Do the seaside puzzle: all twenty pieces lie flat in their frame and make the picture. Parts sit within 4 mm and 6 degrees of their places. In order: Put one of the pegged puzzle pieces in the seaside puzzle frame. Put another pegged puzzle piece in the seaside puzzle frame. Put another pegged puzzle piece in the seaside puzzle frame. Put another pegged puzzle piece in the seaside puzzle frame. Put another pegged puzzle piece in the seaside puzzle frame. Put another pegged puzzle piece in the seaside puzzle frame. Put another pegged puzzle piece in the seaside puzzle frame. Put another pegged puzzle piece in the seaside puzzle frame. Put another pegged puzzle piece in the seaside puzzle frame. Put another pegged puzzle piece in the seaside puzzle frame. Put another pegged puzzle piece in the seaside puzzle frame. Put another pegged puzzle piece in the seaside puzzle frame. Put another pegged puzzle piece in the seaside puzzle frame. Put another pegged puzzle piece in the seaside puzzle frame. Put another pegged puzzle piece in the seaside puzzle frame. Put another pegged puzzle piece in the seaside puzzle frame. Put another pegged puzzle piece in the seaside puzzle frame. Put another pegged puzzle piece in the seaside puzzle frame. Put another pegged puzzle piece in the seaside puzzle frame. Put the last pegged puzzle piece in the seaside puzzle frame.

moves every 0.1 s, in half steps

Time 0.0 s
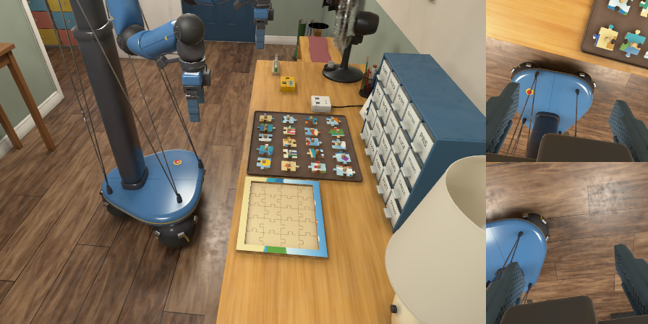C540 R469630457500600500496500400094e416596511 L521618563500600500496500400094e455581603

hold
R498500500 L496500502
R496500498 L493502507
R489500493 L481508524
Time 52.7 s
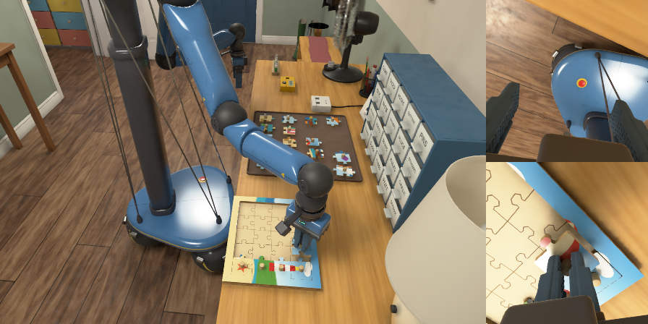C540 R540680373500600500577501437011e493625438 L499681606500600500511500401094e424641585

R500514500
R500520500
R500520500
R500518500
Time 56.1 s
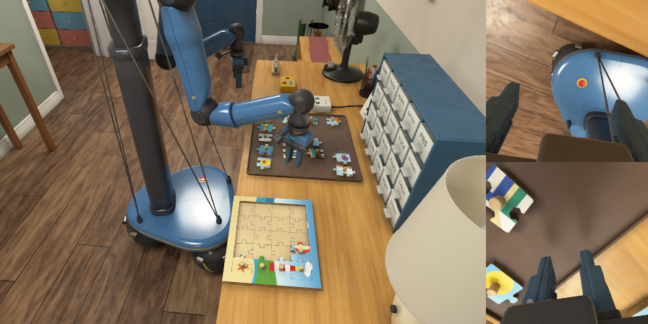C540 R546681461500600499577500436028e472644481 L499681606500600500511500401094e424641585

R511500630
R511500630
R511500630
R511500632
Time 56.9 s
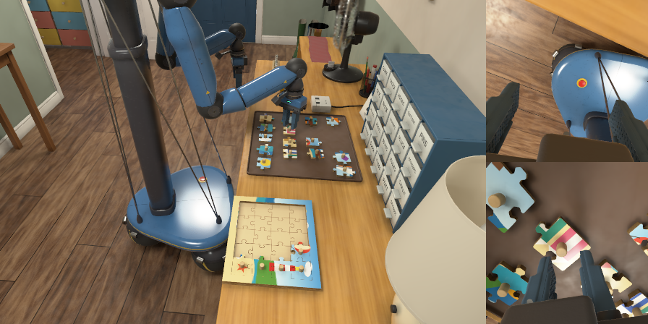C540 R549681513500600499576500434028e476643490 L499681606500600500511500401094e424641585

R509502616
R507504594
R505504566
R504504536
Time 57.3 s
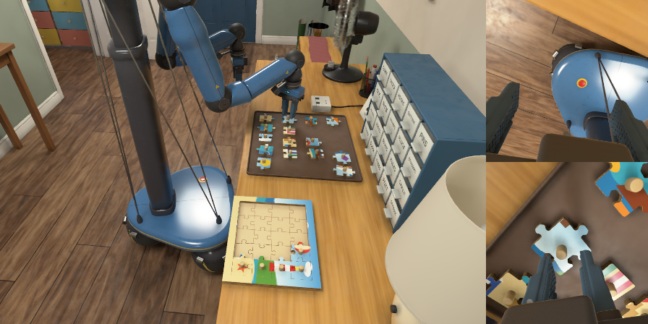C540 R551682535500600499576500435028e482641497 L499681606500600500511500401094e424641585

R502504516
hold
hold
hold
R500506500
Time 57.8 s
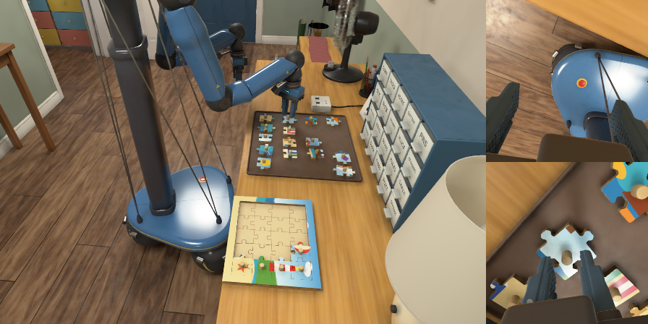C540 R551683536500600500576500434028e483641498 L499681606500600500511500401094e424641585

R500514500
R500518500
R500516500
R500512500
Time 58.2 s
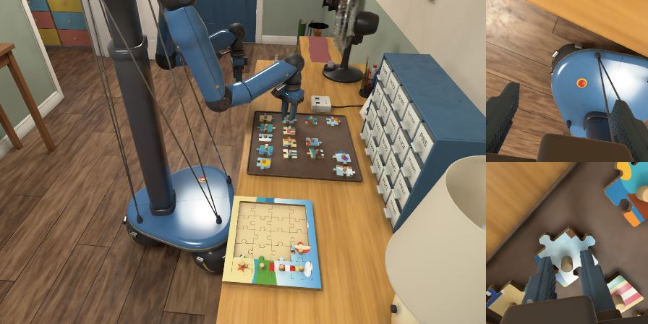C540 R551686536500600500576500434028e483641497 L499681606500600500511500401094e424641585

R500508500500500500472
R500504500
R500502500
hold
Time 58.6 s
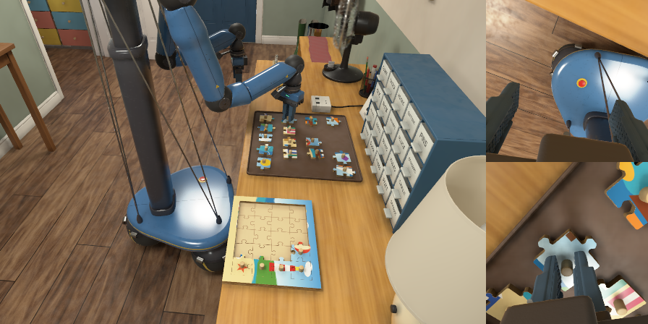C540 R551687536500600500576500434011e482641497 L499681606500600500511500401094e424641585

hold
hold
R500498500
R500492500
R500482500
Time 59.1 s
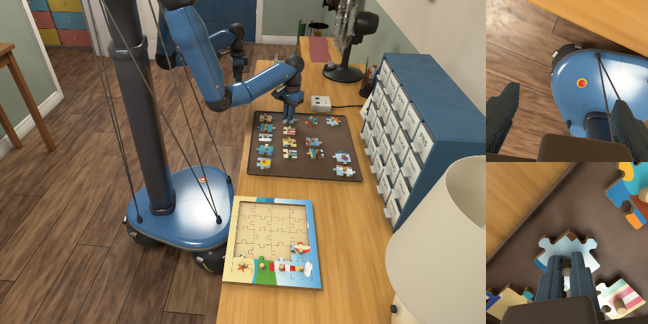C540 R551687536500600500576500434011e483641497 L499681606500600500511500401094e424641585

R498470496
R497462488
R494472464
R491488439
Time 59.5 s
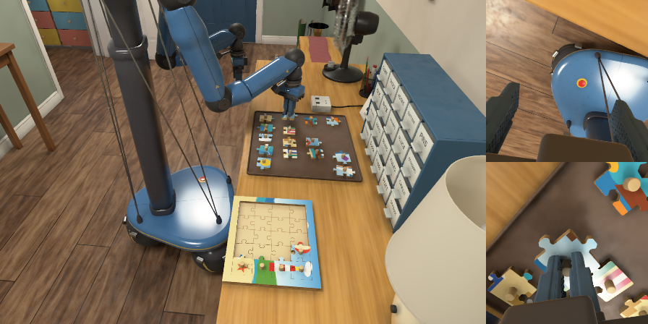C540 R550680532500600500576500434011e482641496 L499681606500600500511500401094e424641585

R488498409
R483500387500498500500
R482500375
R481500369498498500500
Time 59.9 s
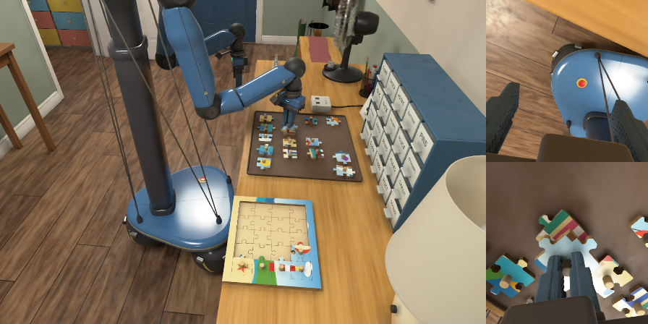C540 R547680509500600501576501435011e473644488 L499681606500600500511500401094e424641585

R479500368
R479500368498498500500
R481500367498496500500
R481500367
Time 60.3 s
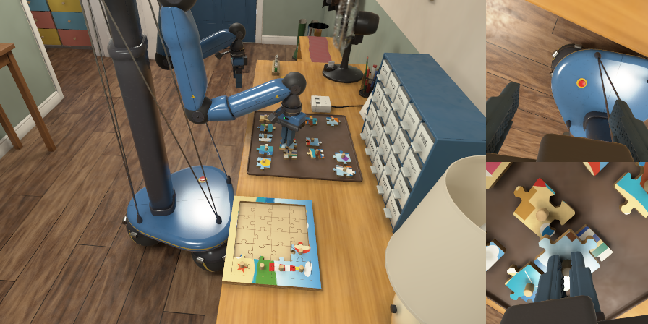C540 R543680480500600502577501437011e467644484 L499681606500600500511500401094e424641585

R481500367496498500500
R481500367
R481500367498498500500
R483500367498496500500
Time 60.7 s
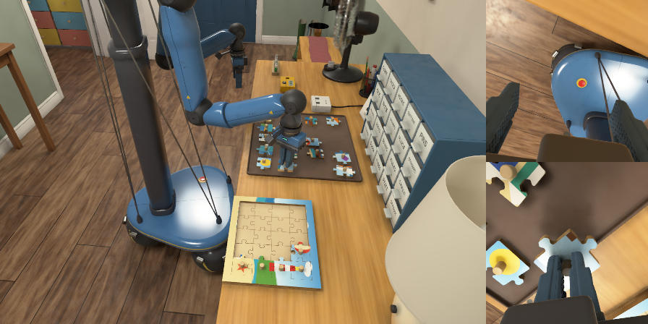C540 R538680451500600501578501438011e468644481 L499681606500600500511500401094e424641585

R483500367
R481500365
R481498365498498500500
R481498367
